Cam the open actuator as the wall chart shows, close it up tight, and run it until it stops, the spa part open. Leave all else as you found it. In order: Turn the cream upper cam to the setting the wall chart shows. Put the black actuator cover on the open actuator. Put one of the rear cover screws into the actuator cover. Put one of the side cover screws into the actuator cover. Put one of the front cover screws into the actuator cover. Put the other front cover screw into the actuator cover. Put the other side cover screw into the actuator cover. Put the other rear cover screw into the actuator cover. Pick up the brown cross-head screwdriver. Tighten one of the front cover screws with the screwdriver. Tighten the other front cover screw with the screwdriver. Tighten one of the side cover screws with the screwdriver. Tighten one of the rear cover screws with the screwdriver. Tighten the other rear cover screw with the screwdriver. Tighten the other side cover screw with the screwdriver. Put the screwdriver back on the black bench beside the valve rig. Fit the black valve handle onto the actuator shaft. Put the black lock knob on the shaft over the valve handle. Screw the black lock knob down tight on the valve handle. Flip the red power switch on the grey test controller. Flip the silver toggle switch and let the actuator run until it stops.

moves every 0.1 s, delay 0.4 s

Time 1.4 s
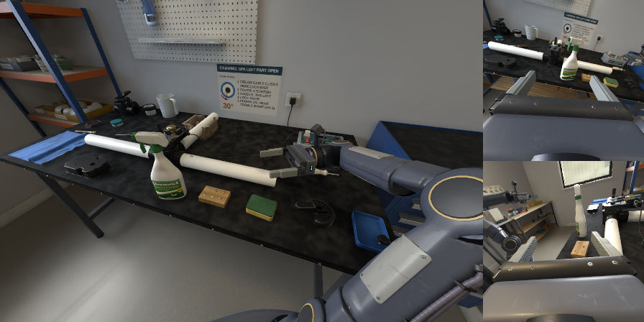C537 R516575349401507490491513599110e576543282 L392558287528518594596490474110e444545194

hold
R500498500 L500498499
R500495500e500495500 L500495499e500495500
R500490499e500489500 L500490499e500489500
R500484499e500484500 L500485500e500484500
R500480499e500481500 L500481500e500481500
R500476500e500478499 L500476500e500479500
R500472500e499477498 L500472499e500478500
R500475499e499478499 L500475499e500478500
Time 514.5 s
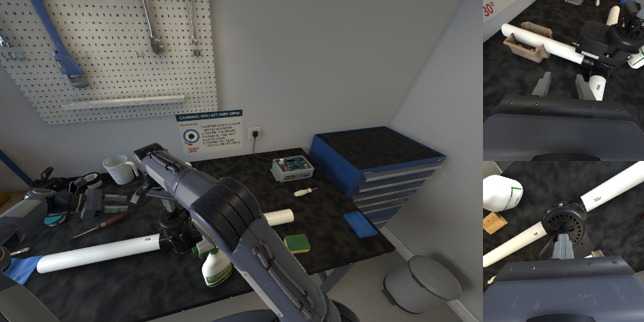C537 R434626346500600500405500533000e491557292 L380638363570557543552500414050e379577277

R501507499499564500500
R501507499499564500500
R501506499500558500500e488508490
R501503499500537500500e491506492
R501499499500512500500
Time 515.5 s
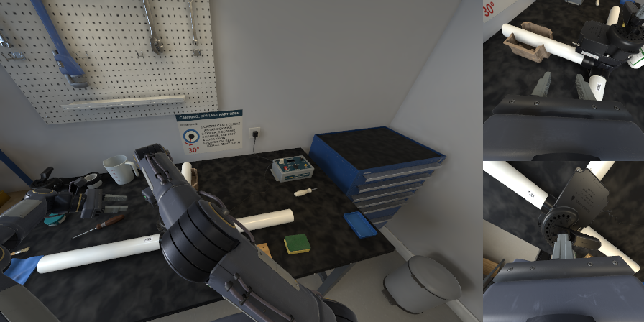C537 R435626346500600500560500580000e483561284 L380638363570557543552500414050e379577276

R501499499500439500500
R502499499500438501500
R502499499500438501500
R501499499500437500500e505500509
R501499500500439500500
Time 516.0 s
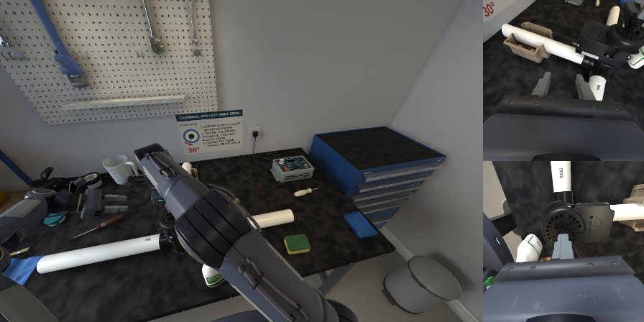C537 R435626345500600499467501594000e488558288 L380638363570557543552500414050e379577276

R501500499500438500500
R502500499500438500500
R502499499500438500500
R502499499500439500500
R502499499500438500500
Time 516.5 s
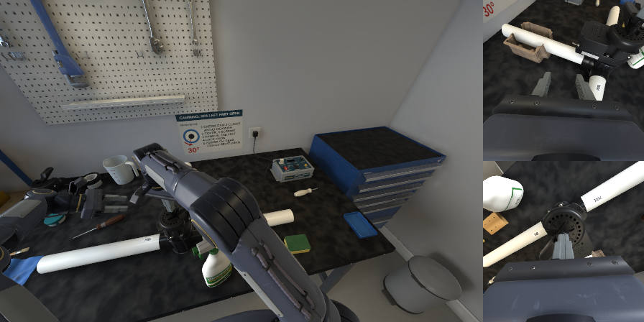C537 R435626345500600499400500500000e493557294 L380638363570557543552500414050e379577276

R501500499500438500500
R501499500500437500500
R501499499500438500500
R502499499500440500500e505502508
R502500499500439500500
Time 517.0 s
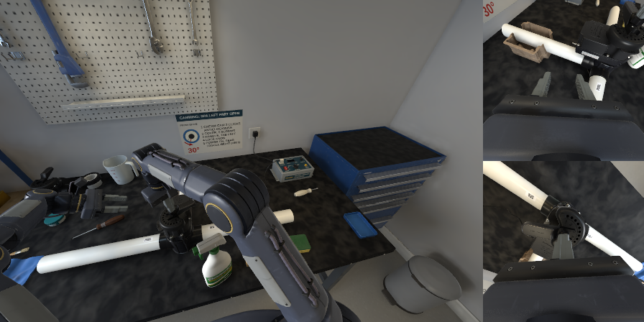C537 R435626345501600500456501410000e498557299 L380638363570557543552500414050e379577276

R501499499500439501500
R501499499500438501500
R501499499500439500500
R502500499500438500500
R501500499500439500500
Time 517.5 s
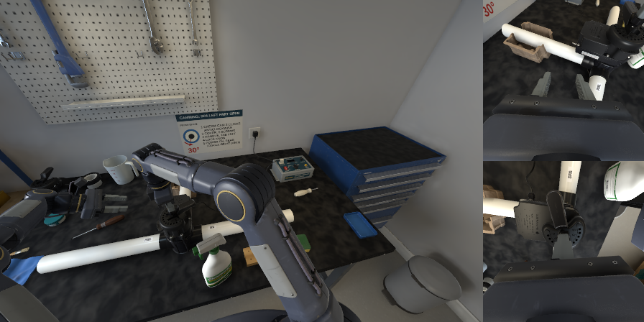C537 R435626345501600501552500415000e500557303 L380638363570557543552500414050e379577276

R502499499500439500500
R501499499500439500500
R501499499500442501500
R501500499500463501500
R502500499500485500500
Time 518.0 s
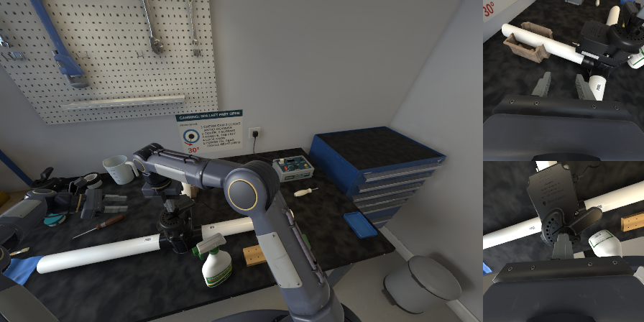C537 R435626345500600500598500520000e505560310 L380638363570557543552500414050e379577276

hold
hold
R501501499
R501504499500504501500
R501505499500525500500
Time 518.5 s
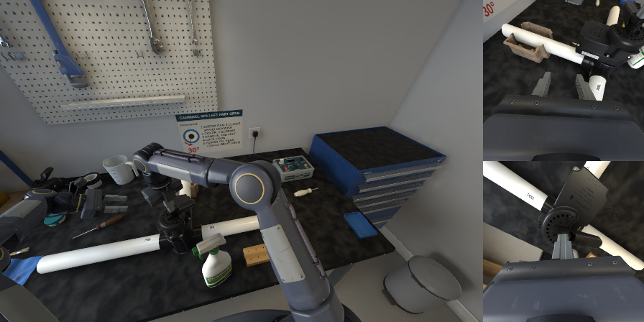C537 R435626345500600500565500576000e506561313 L380638363570557543552500414050e379577276

R501506499500547500500
R501506499500559500500
R502506499500562500500
R502506499500563500500e490497488
R502506499500563500500e490497487
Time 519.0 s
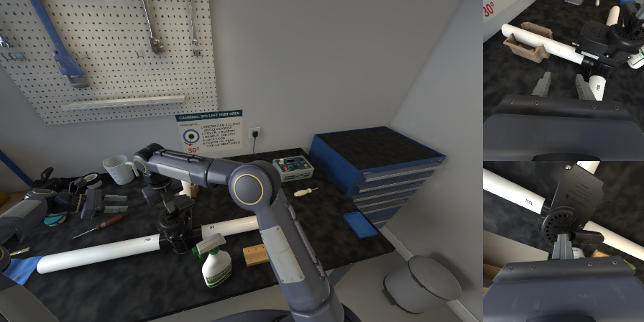C537 R434626346499600500586500550000e505560311 L380638363570557543552501414050e379577276

R502506499500562500500
R502506499500562500500
R502506499500562499500
R501506499499562499500
R501506499500564500500
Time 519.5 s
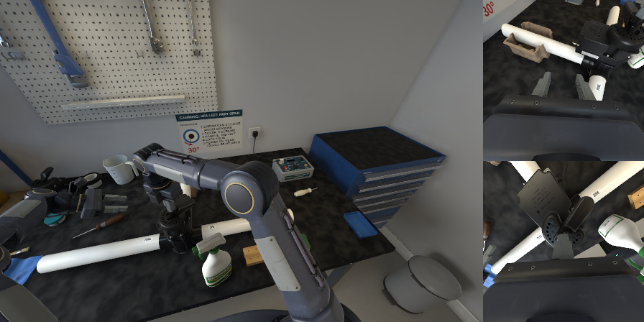C537 R435626346499600501589501454000e503558306 L380638363570557543552500414050e379577276

R501506499500563500500
R501507499500563500500
R501506499500562500500
R501507499500563500500
R501507499500562500500e487503488
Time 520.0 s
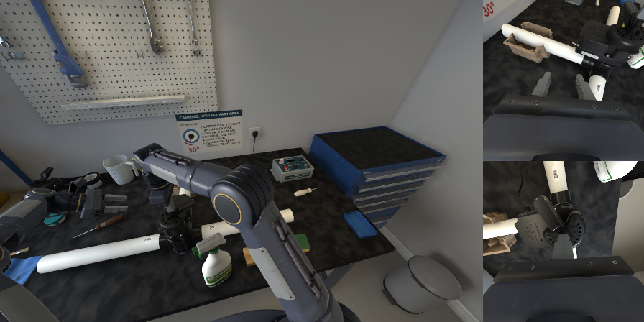C537 R434626346500600500487500401000e498557300 L380638363570557543552501414050e379577277

R501507499500562500500
R501507499500563500500
R501507499499562500500
R501507499499562500500
R501507499500563500500
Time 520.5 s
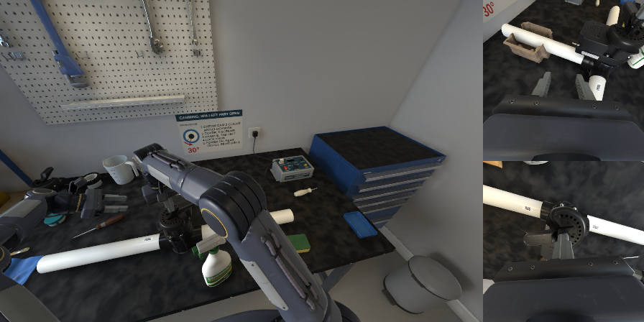C537 R435626346500600500409500458000e494556296 L380638363570557543552500414050e379577277

R501507499500563500500
R501507499499562500500
R501507499499562500500
R501507499500562500500e486507489
R501507499500562500500e486508489
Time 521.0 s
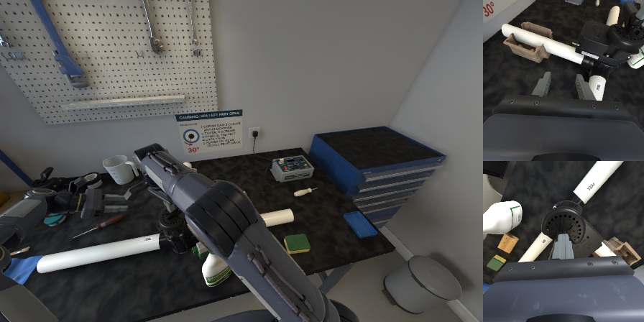C537 R435626346500600500422500563000e490557291 L380638363570557543552500414050e379577277

R501507499500562500500e487508490
R501506499500559500500e489508492
R501503499500537500500e493505495
R501499499500512500500
R501499499500479501500
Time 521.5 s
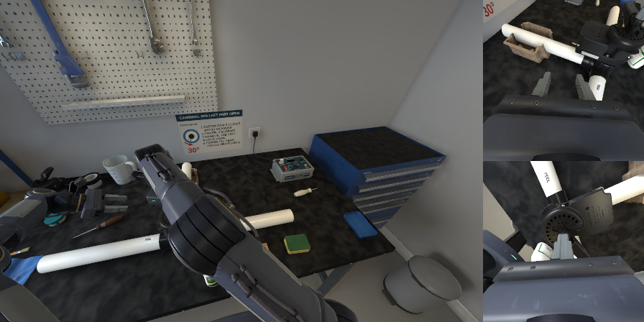C537 R435626346500600500533500595000e484560285 L380638363570557543552500414050e379577277

R501499499500453501500
R502499499500441501500
R502499499500439500500
R502499499500438500500
R501499499500439500500
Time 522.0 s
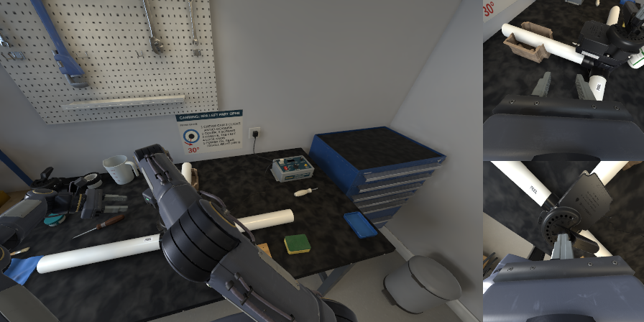C537 R435626345500600500532500595000e484560284 L380638363570557543552500414050e379577276

R501499499500439500500e506499509
R501499499500438500500
R502499499500438500500
R502499500500438501500
R502500499500439500500
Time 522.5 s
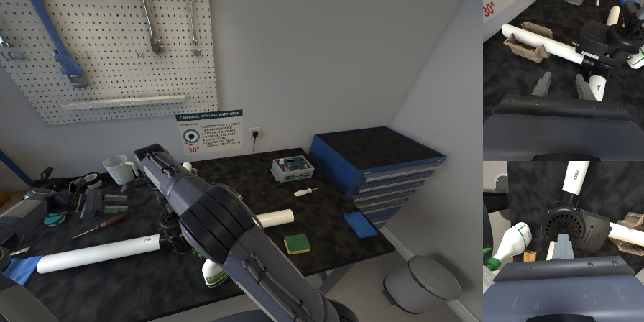C537 R435626345500600499430501571000e489558289 L380638363570557543552500414050e379577276

R502500499500439500500
R501499499500438500500
R502499500500438500500
R501499499500438500500e505502509
R501500499500438500500
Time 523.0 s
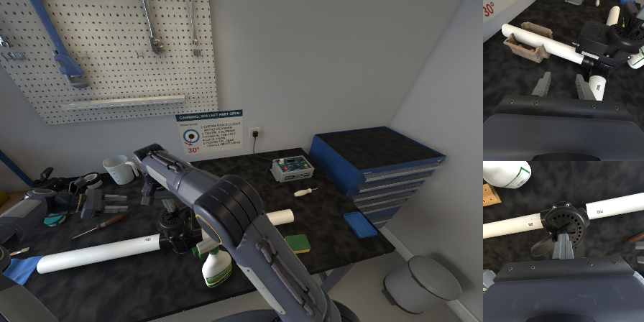C537 R435626345501600500405501468000e494556294 L380638363570557543552500414050e379577276

R501499499500439500500
R502499499500439500500
R502499499500439500500
R501500499500439500500
R501500499500438500500
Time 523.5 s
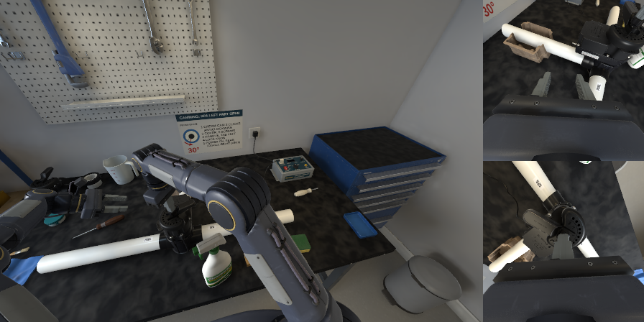C537 R435626345501600500488500401000e498557300 L380638363570557543552500414050e379577276

R501499499500439500500
R502499499500438501500
R502499499500438501500
R501499499500438500500
R501500499500438500500e502506508
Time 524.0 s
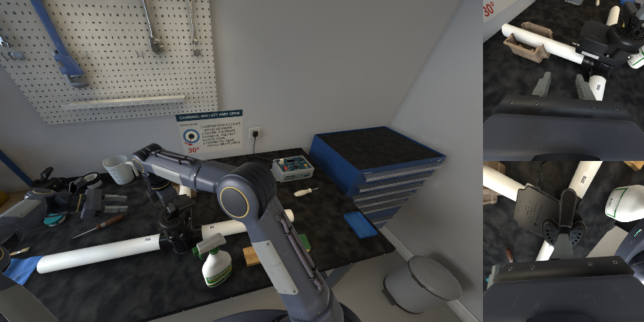C537 R435626345500600500577500436000e501558304 L380638363570557543552500414050e379577276

R501500499500438500500
R501499499500443501500
R502499499500463501500
R502500499500485500500
hold
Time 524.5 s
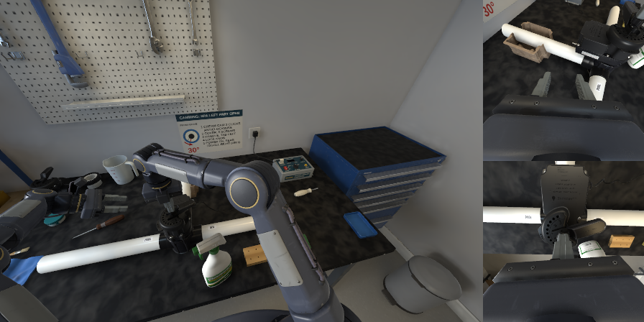C537 R435626345500600500591500541000e505560310 L380638363570557543552500414050e379577276

hold
R501501499
R501504500500504500500
R502505500500525500500
R502506500500548500500
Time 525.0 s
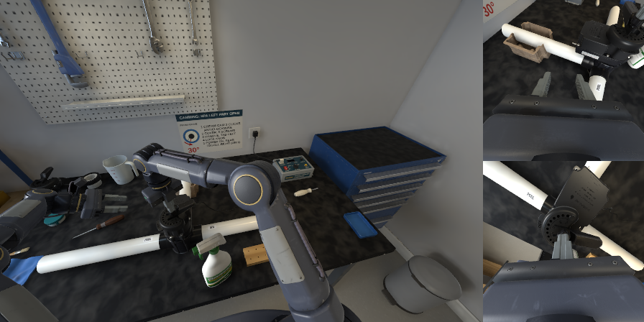C537 R435626345500600500564500576000e506561312 L380638363570557543552500414050e379577276

R502506499500559500500
R502507499500561500500
R502507499500562500500
R502507499500562499500
R502507499500563499500
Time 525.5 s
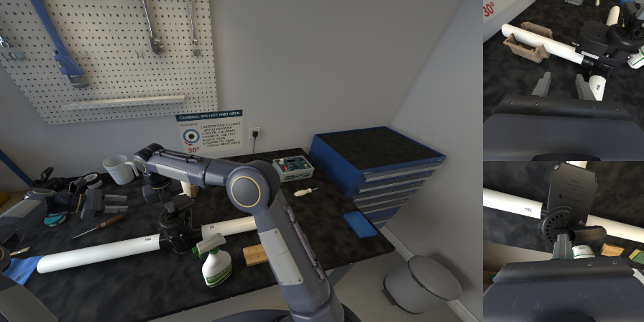C537 R434627346499600500592501540000e505560311 L380638363570557543552500414050e379577276

R502507499500562500500
R502507499500562500500
R502507499499563499500
R502507498499563499500e488501488
R502507498500562500500e488500487
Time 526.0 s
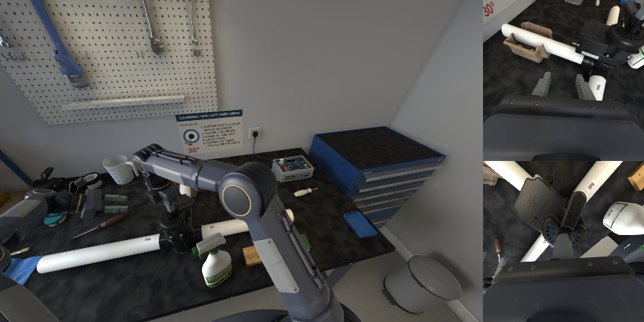C537 R434627346499600501570501428000e501557304 L380638363570557543552500414050e379577277

R502507498500563500500
R501507498500562499500
R501507498499563499500
R501507498500562500500
R501507498500563500500
